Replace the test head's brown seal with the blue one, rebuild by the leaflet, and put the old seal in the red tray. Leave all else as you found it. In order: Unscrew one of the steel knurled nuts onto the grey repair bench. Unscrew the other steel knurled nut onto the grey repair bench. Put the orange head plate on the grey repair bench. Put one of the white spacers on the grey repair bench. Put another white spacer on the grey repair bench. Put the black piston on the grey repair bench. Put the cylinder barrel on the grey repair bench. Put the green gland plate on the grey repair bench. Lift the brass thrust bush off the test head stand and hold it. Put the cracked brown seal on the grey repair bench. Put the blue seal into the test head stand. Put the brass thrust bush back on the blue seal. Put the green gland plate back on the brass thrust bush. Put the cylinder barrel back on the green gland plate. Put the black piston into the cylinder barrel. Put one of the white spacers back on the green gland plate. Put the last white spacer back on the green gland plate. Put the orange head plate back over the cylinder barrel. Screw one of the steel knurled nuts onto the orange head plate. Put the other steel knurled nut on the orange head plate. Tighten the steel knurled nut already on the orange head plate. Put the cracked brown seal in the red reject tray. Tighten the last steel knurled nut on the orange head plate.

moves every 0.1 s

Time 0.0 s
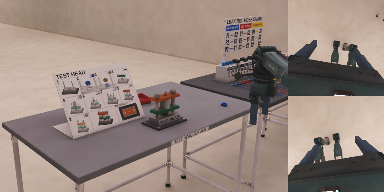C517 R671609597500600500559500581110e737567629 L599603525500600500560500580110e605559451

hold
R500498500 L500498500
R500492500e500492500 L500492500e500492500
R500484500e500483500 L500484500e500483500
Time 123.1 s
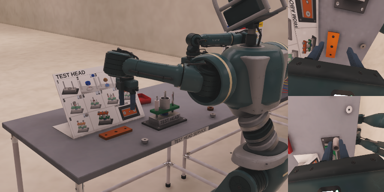C517 R560610662501600500576500435019e631558686 L482624617500600500562500421070e476559543

R453488485500496501500e453490490 L467530482500496501500
R452493485500497501500e452491486 L472536484500496500500
R459499487500498500500 L481535488
R472506491 L491529494
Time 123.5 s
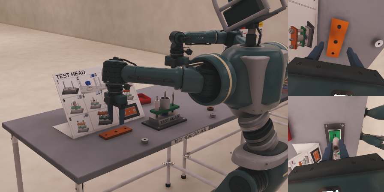C517 R539606655501600500579499439019e611555680 L469640610501600500566500425070e475565538

R485509496500499501500 L497518499500499501500
R495505499 L500507500
R499501500
hold
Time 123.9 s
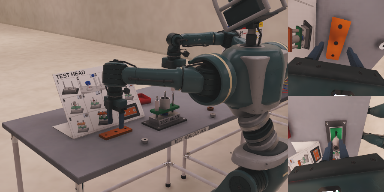C517 R536608655500600500580500440019e607556679 L469644610500600500566500425070e475568538

hold
R500504500500504500500 L500502501
R500507500501508500500 L500505500
R500509500501512500500 L500508500
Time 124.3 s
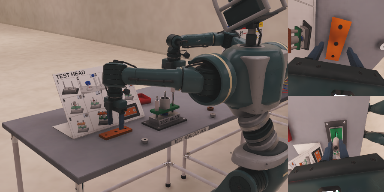C517 R536610655500600501575500433019e607556679 L469645610500600500566500425070e475568538

R501508500500515500500 L500509500
R501509500499517500500 L500509500
R500511500500516500500 L500509500
R500516500500511500500 L500508500
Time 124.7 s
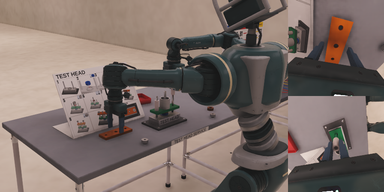C517 R537614655500600501557500418019e607558680 L469649610500600500566500425070e475570539

R500525500500505501500 L500507500
R500527500 L500507500
R500524500 L500505500
R500519500500500500500 L500504500
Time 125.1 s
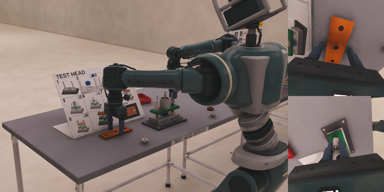C517 R537626655500600500555500416019e607563680 L469651610500600500566500425070e475571539

R500513500 L500504500
R499505500 L500503500
hold
hold
R500500500500500500516 L500500500500500500460
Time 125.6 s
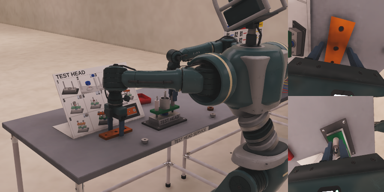C517 R537628655500600500555500416019e606565680 L469653610500600500566500425070e475572540

L500500500500500500460
L500500500500500500460
L500500500500500500460
L500500500500500500490
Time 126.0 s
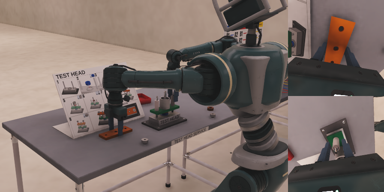C517 R536628655500600500555500416035e606565680 L469653610500600500566500425054e475572540

L500500500500500500490
R500499500 L500498500500500500490
R500492500 L500491500
R500483500e501496500 L500481501e500489497
R500474500e501485499 L504468503501500500500e501484497
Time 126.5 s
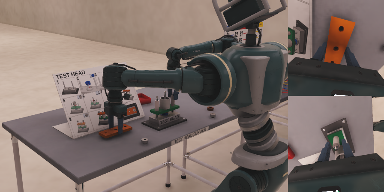C517 R536625655500600500555500416035e607564680 L469650610500600500566500425054e475570539

R502469501500500500509 L510458506e501481498
R512474502 L517455511
R526485504500499500500 L525456516
R538497507500497500500 L531459521
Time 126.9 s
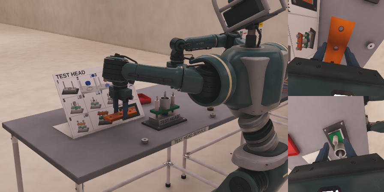C517 R542614655499600501555501417044e613558682 L476630614500600501566501425054e476562540

R545506509500497499500 L535464522
R547512509500497499500 L537468524e506483524
R547516508500496500500 L539471525e508483528
R546519508500495500500 L541475526e511483531
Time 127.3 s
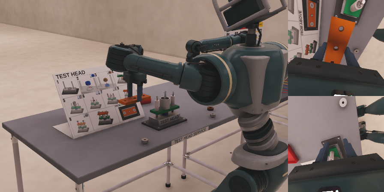C517 R560617659500600501559501419044e632560686 L490617623499600500566501425054e478554551

R545522508499496499500 L542478527e513486532
R543525508499496499500 L543481528e515489534
R539528507500496500500 L543485528e518490536
R534534506500497499500 L544491528e520492536
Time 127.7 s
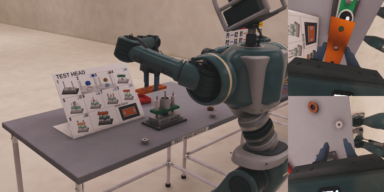C517 R581629662499600500565501424044e652566686 L512608636499600500566500425054e486549566

R527537505500497499500 L542497527e521495534
R516532503 L531507520
R507523501 L518513512
R501512500 L507510505
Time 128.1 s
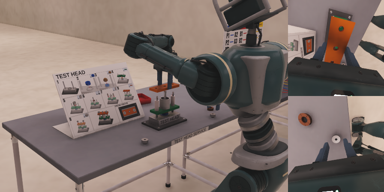C517 R589643664500600500567500426044e659572684 L526610645499600500566500425054e493549578

R500504500 L502503501
hold
hold
R500504500500499500500 L500504500500500499500
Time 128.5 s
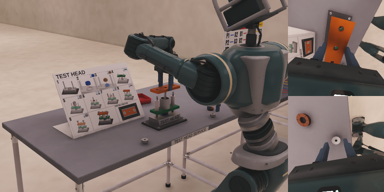C517 R589644664500600500567500425044e659572684 L526611645500600500566501425054e493550578

R500508500 L500509501
R500511500 L500511501
R500512500 L500510500
R500510500 L500512500
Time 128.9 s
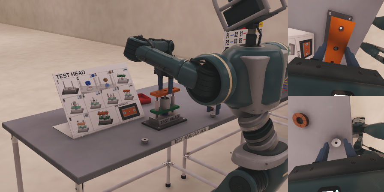C517 R589649664500600500567500426044e658574684 L526615646500600500566500425054e492552579

R500508499 L500514500
R500507500 L500513500
R500507500 L500509500
L500506500
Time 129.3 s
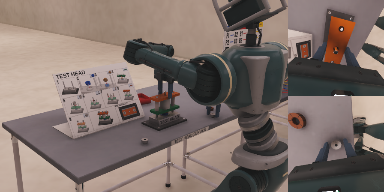C517 R589652664500600500567500426044e658575684 L526621645501600500566500425054e492555579

hold
hold
R500500500500500500460 L500502500500500500516
R500500501500500500460
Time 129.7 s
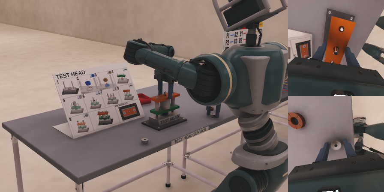C517 R589652663500600500567500426044e658576684 L526621645500600500566500425055e492555580

R500500501500500500460
R500500500500500500467
hold
hold
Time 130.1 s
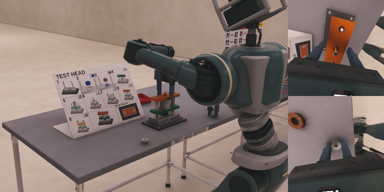C517 R589652664500600500567500426028e658576684 L526622645500600500566500425070e492555580

R500499500 L500498500
R500494500 L500492500e500493497
R500487500 L500485500e501489497
R499480499500494500500 L500477499e501488496
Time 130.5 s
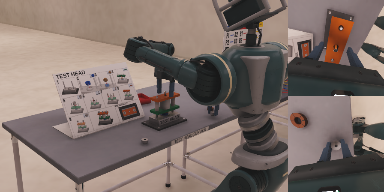C517 R589648664500600500568500427028e658574684 L526617645500600500566500425070e492553579

R495473499500487500500e499487501 L498472496500500500474e499487493
R488468498500478500500e491484502 L493479483e492488483
R482465496500469500500e482484503 L488489470
R476467495500463500500e477485504 L484499460
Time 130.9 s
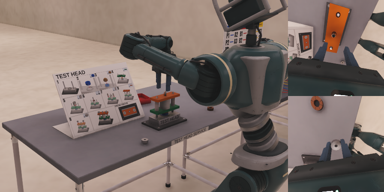C517 R584636663500600500588500452028e655568685 L523610638500600500566500425050e489548572

R472470495500460500500e472486504 L482505456
R471474495500459500500e470487503 L482510455
R470477495500459500500 L482513456
R469480494500459500500 L483516456
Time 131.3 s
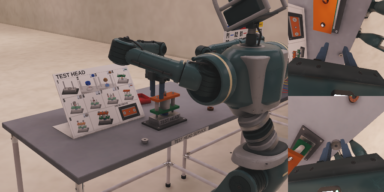C517 R572624661500600500599500512028e642563687 L515613619500600501566501425044e480550553

R469482494500458500500 L483518456
R468483494500458500500 L483521458
R466484494500458500500 L484523459
R463485493500459501500e465492493 L485527461e498514458
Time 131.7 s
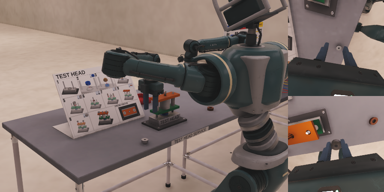C517 R555616658501600500567500574028e627560686 L507624598500600501566500425044e476557532

R462487493500460501500 L486530464
R462490493500465500500 L488534469
R465495494500471500500 L490537475
R474501496501479501500 L494533485
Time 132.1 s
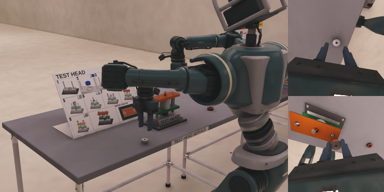C517 R539612655501600500523500597028e611559681 L502639586500600500566500425044e476564518

R484506497501488501500 L498524494
R493505499500494500500 L500512499
R498502500 L500504500
hold
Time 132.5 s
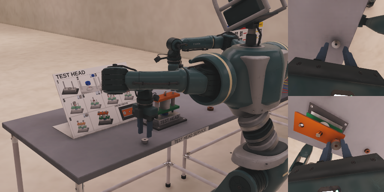C517 R536614654500600500515500599028e607560680 L501644585500600500566500425044e476567517

hold
R500501500500492501500 L500501501
R500502501500483501500 L500504501
R500503501500479500500 L500507500
